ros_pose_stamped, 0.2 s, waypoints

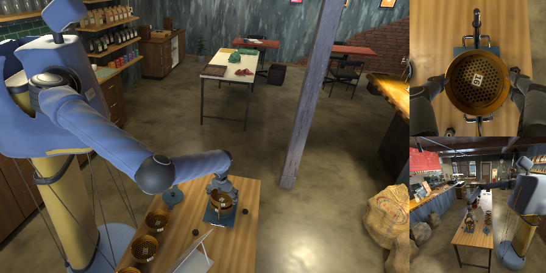R 788 -195 117, 12 29 -95, 92 -39 -1, 122, tips 0 -74 177, 15 70 179, -15 70 179. Base. Camera 585 -1206 1146, 8 84 -53, 100 -8 3
pose: {position: {x: 0.7883, y: -0.1951, z: 0.1174}, orientation: {x: -0.823, y: -0.546, z: -0.130, w: 0.089}}
gripper: {position: 0.1223}
thumb: {thumb_x: 0.0000, thumb_y: -0.0744, thumb_z: 0.1772}
index: {index_x: 0.0152, index_y: 0.0704, index_z: 0.1785}
middle: {middle_x: -0.0152, middle_y: 0.0703, middle_z: 0.1786}
base: {forward: 0.0000, left: 0.0000, turn_left: 0.000}

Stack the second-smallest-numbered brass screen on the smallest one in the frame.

pose: {position: {x: 0.7895, y: -0.1951, z: 0.1107}, orientation: {x: -0.823, y: -0.545, z: -0.127, w: 0.093}}
gripper: {position: 0.1070}
thumb: {thumb_x: 0.0000, thumb_y: -0.0524, thumb_z: 0.1792}
index: {index_x: 0.0152, index_y: 0.0533, index_z: 0.1796}
middle: {middle_x: -0.0152, middle_y: 0.0542, middle_z: 0.1797}
base: {forward: 0.0000, left: -0.0001, turn_left: 0.000}
